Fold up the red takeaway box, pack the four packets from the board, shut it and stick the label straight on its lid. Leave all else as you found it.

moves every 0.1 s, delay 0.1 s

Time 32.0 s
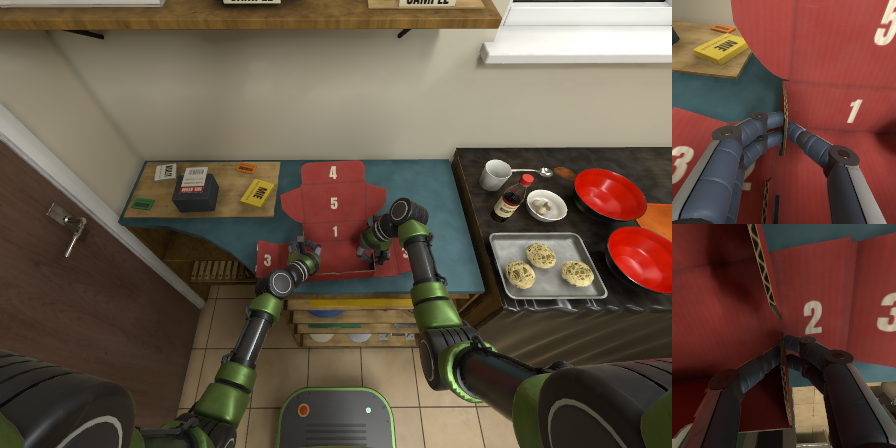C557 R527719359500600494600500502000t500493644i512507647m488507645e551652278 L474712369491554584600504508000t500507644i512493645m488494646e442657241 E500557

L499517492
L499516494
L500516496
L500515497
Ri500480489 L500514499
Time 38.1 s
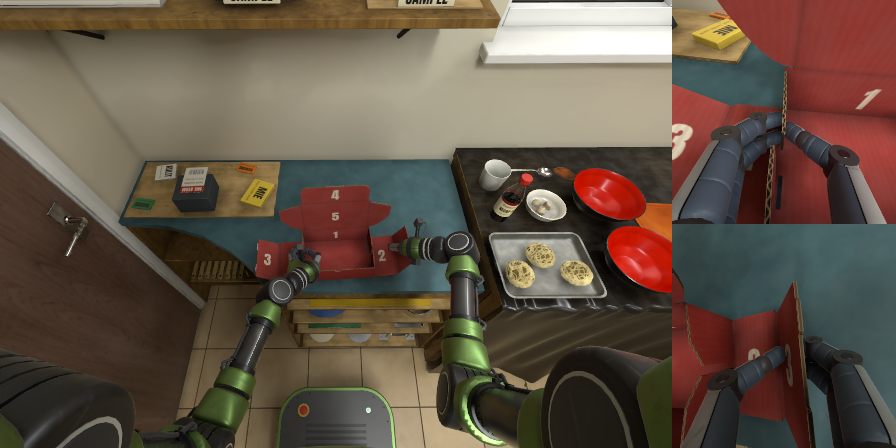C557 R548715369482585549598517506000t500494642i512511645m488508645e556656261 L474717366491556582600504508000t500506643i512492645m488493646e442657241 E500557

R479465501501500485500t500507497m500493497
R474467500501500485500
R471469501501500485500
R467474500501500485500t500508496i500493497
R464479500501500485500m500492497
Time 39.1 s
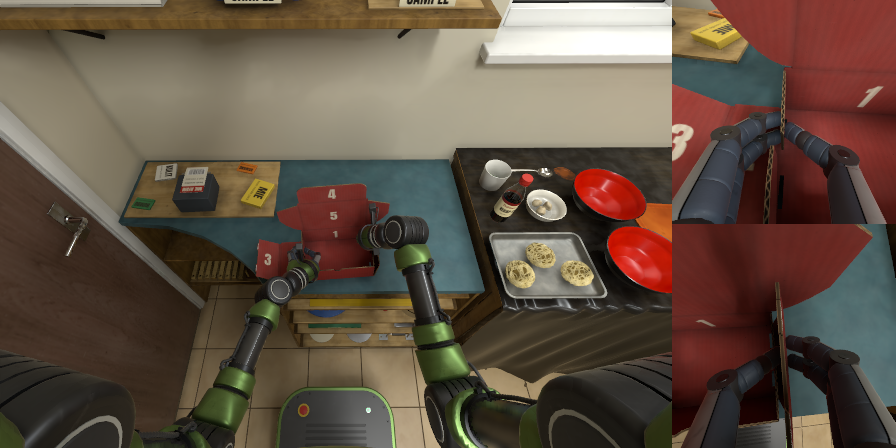C557 R526697368515585551598480506000t500493642i512509645m488509645e552656257 L474717366492557582600503507000t500506643i512492646m488493646e442657241 E500557

R523505504498500514500t500499500i500501500m500501500
R536509505498500521500t500498500i500503500m500502500
R543511505499500523500t500497500i500504500m500503500
R545507505499500524500t500496500i500505500m500504500 L501511504
R543500505499500524500t500486502i500513501m500513501
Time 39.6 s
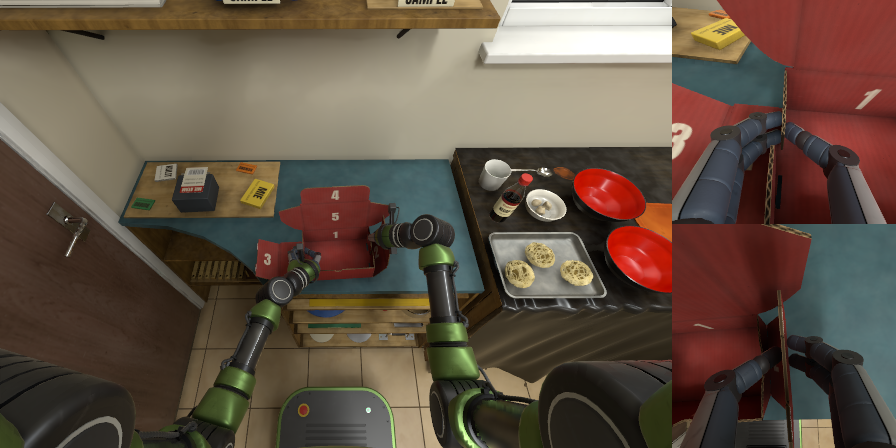C557 R538699368493587550600504506006t500490643i512513645m488513646e554656257 L474717366491556582600504508000t500506643i512492646m488493646e442657241 E500557

R539491507497502523500t500477502i500520501m500521501
R534487509494504522500t500471502i500526501m500527501
R530489511491506521500t500478501i500520500
R527496512489508520500
R525502513488509519500t500494500
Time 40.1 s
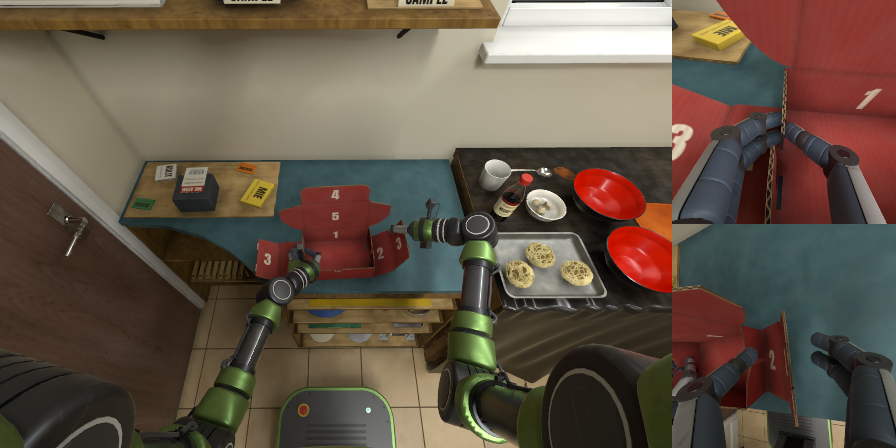C557 R550695370471584545595532501062t500460645i512539647m488539647e558656263 L474717366491556582600505508000t500506643i512492646m488493646e442657241 E500557

R524505514488509519500m500503500
R521507512488510518500i500501500
R518508509487510517500
R513508506486512516500
R509507504485513514500
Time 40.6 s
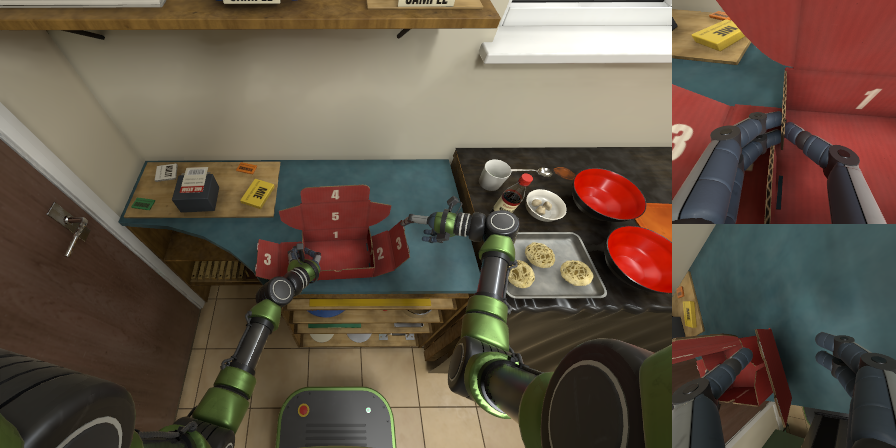C557 R559697374453581535581555480069t500456645i512542646m488543647e565653273 L474717366491556582600504508000t500506643i512492646m488493646e442657241 E500557

R505507502484513513500
R503507501484513513500
R503508500484513513500
R502508500484514513500
R502509500484514513500
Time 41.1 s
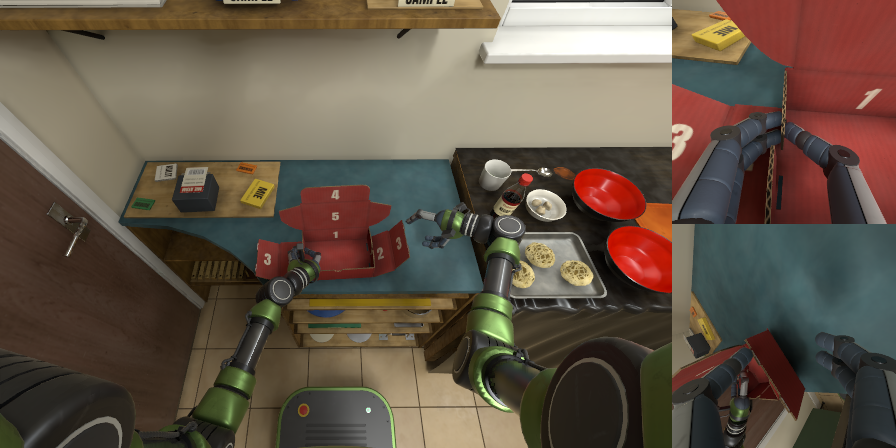C557 R561700373444578527563562453069t500456645i512542646m488543647e567652274 L474717366491556582600505508000t500506643i512492646m488493646e442657241 E500557

R502508500485513512500
R502507501489509509500
hold
hold
hold
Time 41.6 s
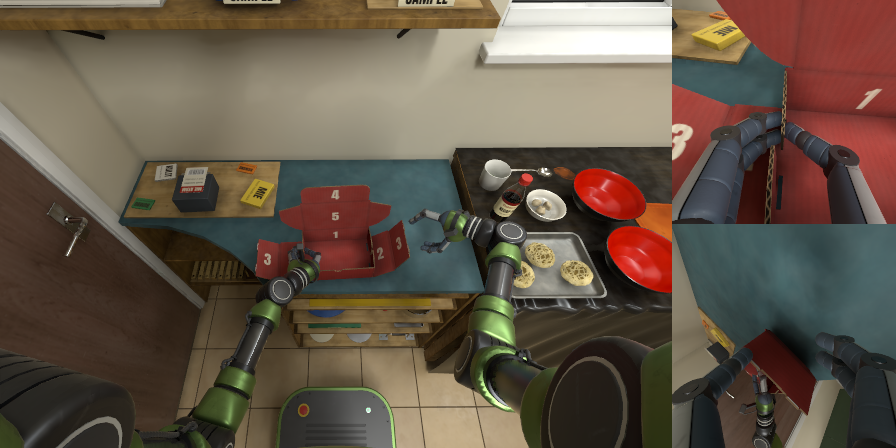C557 R562702373438575524550561438069t500456645i512542646m488543647e567652274 L474717366491556582600504508000t500506643i512492646m488493646e442657241 E500557

hold
hold
hold
R498502504
R497503505
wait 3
R498504502
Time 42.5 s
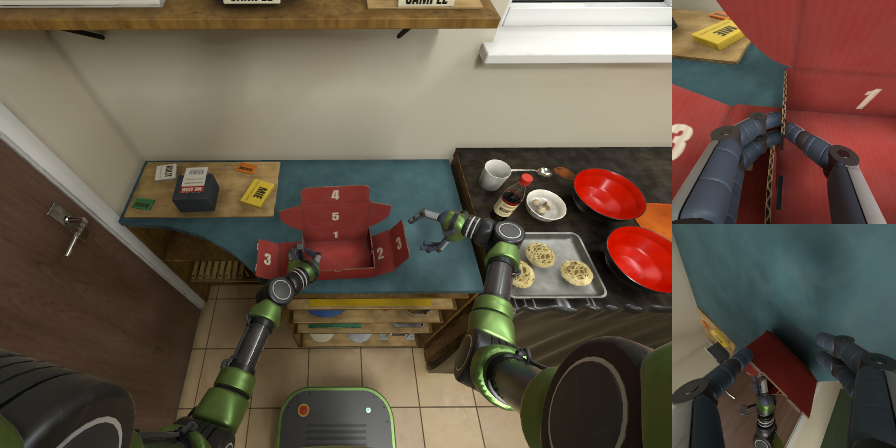C557 R562702373438575524550561438069t500456645i512542646m488543647e567652275 L474717366491556582600504508000t500506643i512492646m488493646e442657241 E500557

R488519501499501500500
R475532499
R458524498498499504500
R446504499499497507500t500501500i500499500
R436491499499497507500i500500501m500499499
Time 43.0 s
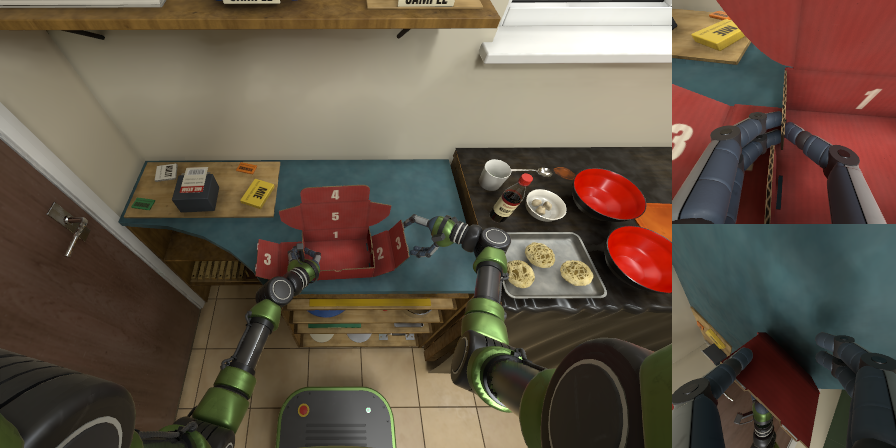C557 R551708372436573522548562438069t500456645i512542646m488543647e564653274 L474717366491556582600504508000t500506643i512492646m488493646e442657241 E500557

R433490500501498504500
R439494499506497499500m500499500
R450497500513496493500t500504500i500496499m500496500
R462499500517495489500t500506500m500495500
R470501501519495487500t500515498i500488499m500488499
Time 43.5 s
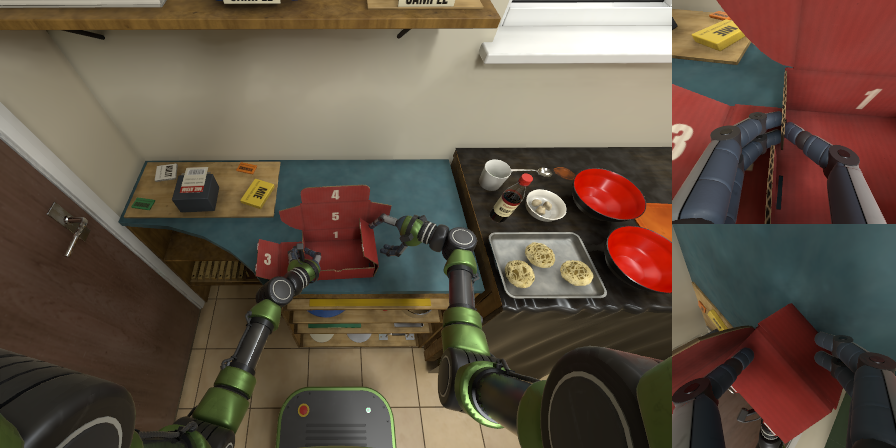C557 R529705372436572527553566447063t500460645i512540646m488539646e558655267 L474717366491556582600505508000t500506643i512492646m488493646e442657241 E500557

R478502502519496486500t500523495i500483497m500482497
R484504502519496485500t500497500i500501500m500501500
R487505503519496484500t500489502i500506501m500503501
R488507503519496484500t500489503i500504501m500497501
R490507503518496484500t500499502i500500501m500499501
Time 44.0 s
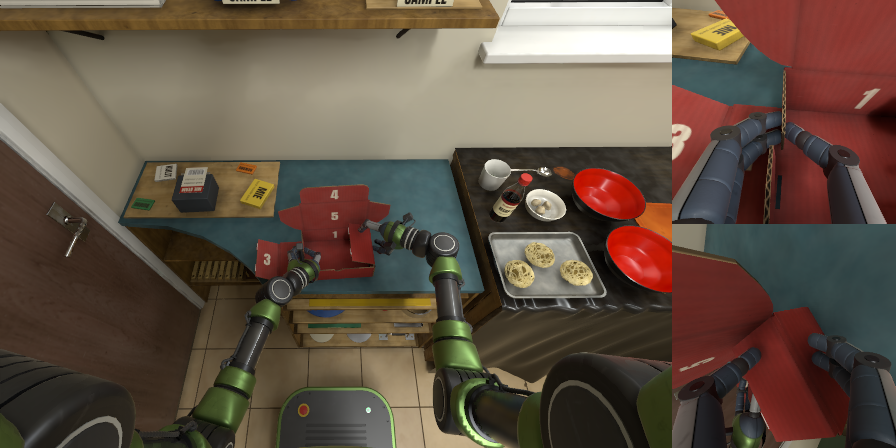C557 R523706372450575543570564468059t500462645i512536646m488540646e555656260 L474717366491556582600504508000t500506643i512492646m488493646e442657241 E500557

R492508503518497484500t500510499i500494500m500493500
R493509503517498483500
R493509504517499482500
R494510504516499481500
R495510504516499481500
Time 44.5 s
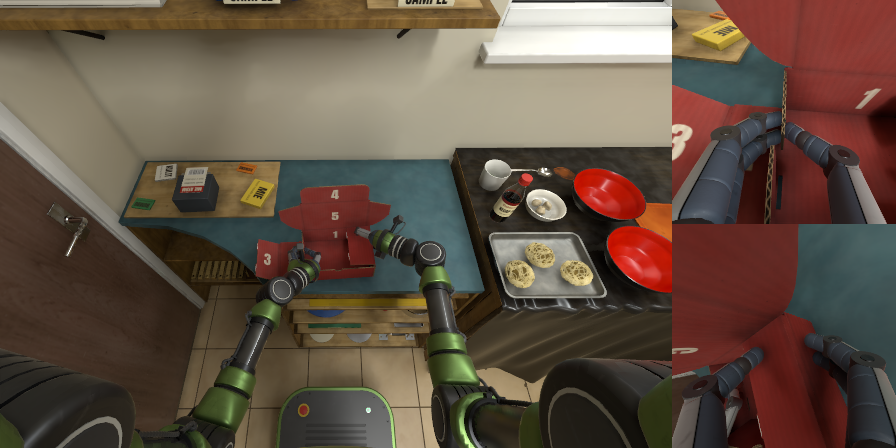C557 R521708373467573560585551485047t500470645i512530646m488539647e554657254 L474717367491556582600504508000t500506643i512492646m488493646e442657241 E500557

R496511505515499480500t500503500i500497500m500492500
R497512506513499479500t500503500m500492499
R498513506511499478500t500503500i500497499
R499514506509498477500t500503500i500497499m500493499
R500513506506497476500t500503500
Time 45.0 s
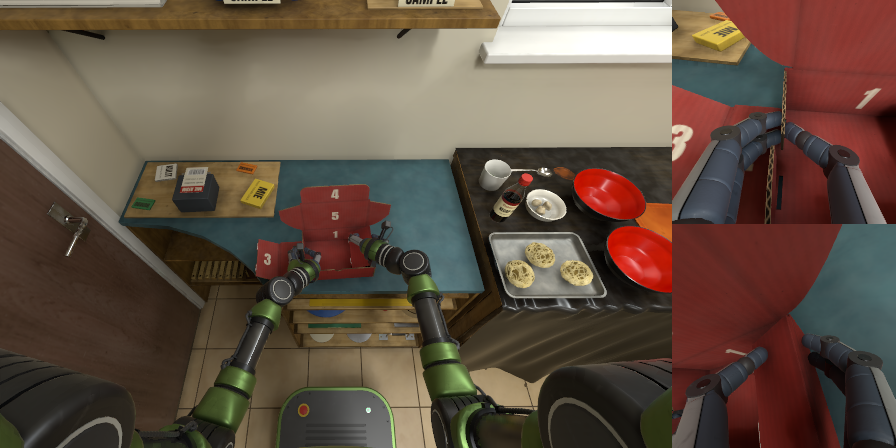C557 R521711374486568572596527494038t500474644i512527646m488532646e554657250 L474717367491556582600505508000t500506643i512492646m488493646e442657241 E500557

R500512506503496476500t500504500i500497500
R500510505501495476500m500497500
R499510505500495476500t500504500i500497500m500497500
R499510504499495475500t500504500i500495500m500496500
R499510504499496475500t500505499i500494499m500495500
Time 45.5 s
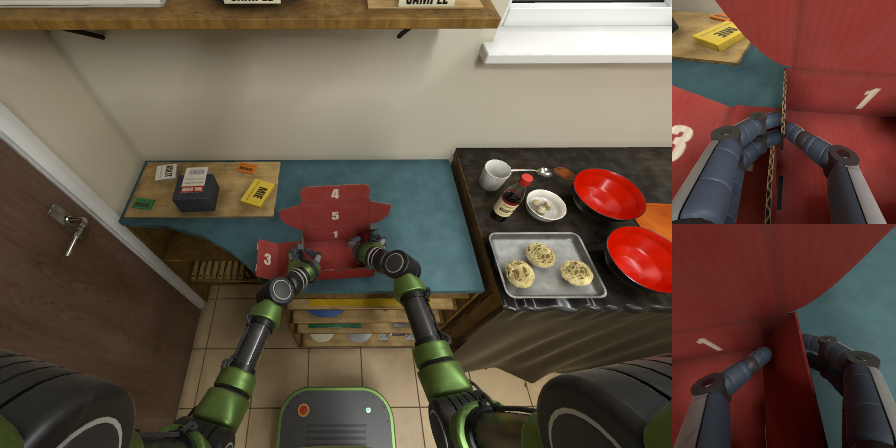C557 R522715375504567574600494500030t500479644i512525646m488527646e553657252 L474717367491556582600505508000t500506643i512492646m488493646e442657241 E500557

R499510504498496475500t500505499i500492499m500495500
R500510505498496476500t500506498i500491498m500495499
R504511504497497479500t500505499i500490498m500495499
R508512504496499483500t500505499i500488497m500495499
R508511504496500489500t500505499i500487497m500496499
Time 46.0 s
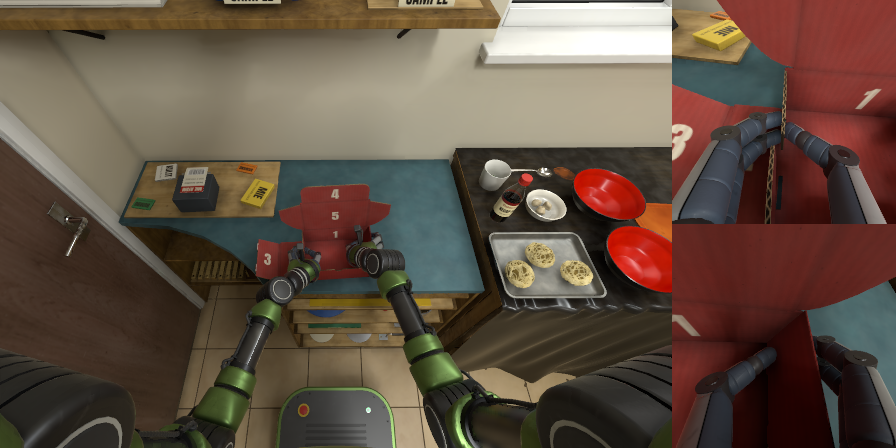C557 R523717376521564574593464505020t500484643i512522646m488520645e552657256 L474717367491556582600504508000t500506643i512492646m488493646e442657241 E500557

Rt500506499i500488497m500496499
Ri500491498
Rt500507498i500490497m500496499
Rt500508498i500488497m500495499
R502506503499500504500t500509497i500487496m500495499
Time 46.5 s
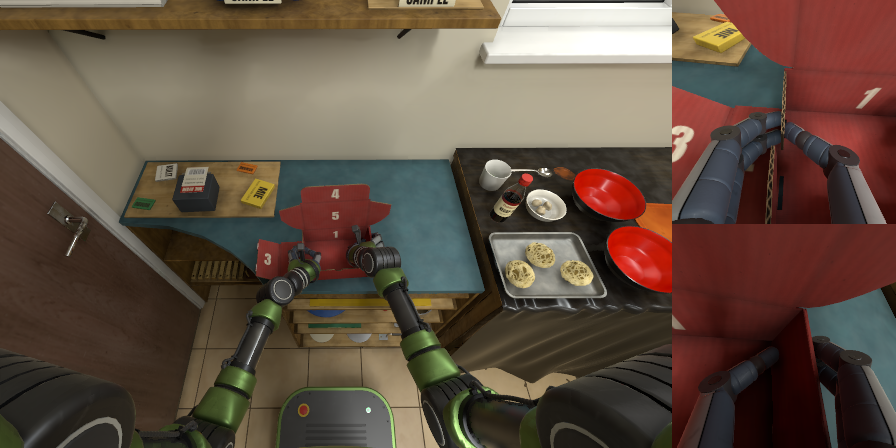C557 R524718376524564573591459506012t500487643i512518645m488515644e551656257 L474717367490555583600506507000t500506643i512492646m488493646e442657241 E500557

R502506504498500511500t500510497i500486496m500496499
R503505505498500518500t500511497i500485495m500496499
R504503505497500523500t500511496i500484494m500495498
R504502505498501524500t500511496i500484494m500493498
R504501504498501523500t500512495i500484494m500492498
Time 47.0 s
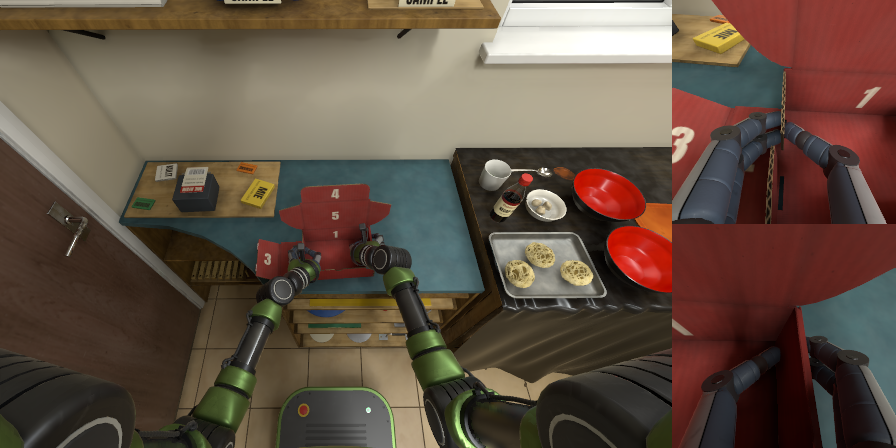C557 R524718376509570571598480506008t500489643i512515645m488513643e552657257 L474717367490555583600507507000t500506643i512492646m488493646e442657242 E500557

R503500504499501518500t500513495
Rt500515494m500491497
Rt500516493i500486495m500490496
R500501504500500502500t500518492i500486495m500489496
hold
